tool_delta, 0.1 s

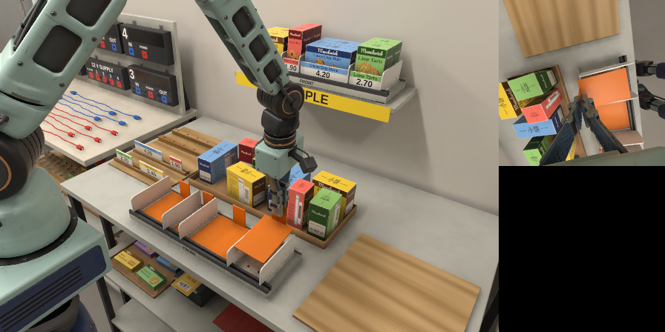R 65 526 677, 3 99 10, -60 10 -80, 3. Base. Camera 665, 0 52 85, 100 1 0

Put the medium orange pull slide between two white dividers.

R500504525500501500497 B500500500
